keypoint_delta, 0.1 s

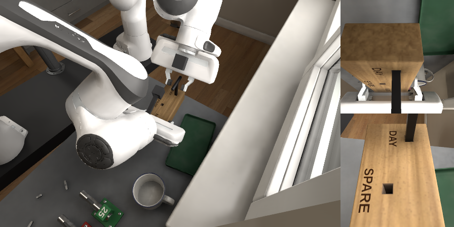R -33 506 305, 33 68 65, 89 0 -45, 70. L 25 440 388, -31 72 -62, 89 0 -46, 36. Camera 619, 1 84 54, 100 -1 0

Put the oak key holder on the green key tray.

R499500499510499497492499506 L500499500504500499496500503
